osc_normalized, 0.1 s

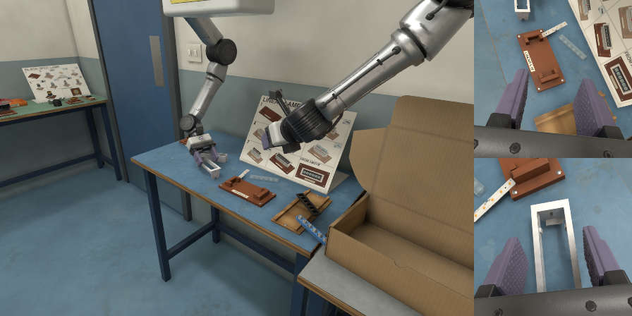R -9 -89 60, 22 75 -62, 96 -28 -1, 60. L 71 268 253, -41 -71 -57, -87 50 0, 50. Base. Camera 668 634 526, -69 -58 -42, -64 77 -1

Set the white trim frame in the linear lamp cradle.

[-0.001, 0.001, -0.005, 0.000, 0.000, 0.000, -0.28, 0.000, 0.000, 0.000, 0.000, 0.000, 0.000, -0.06, 0.000, 0.000, 0.000]
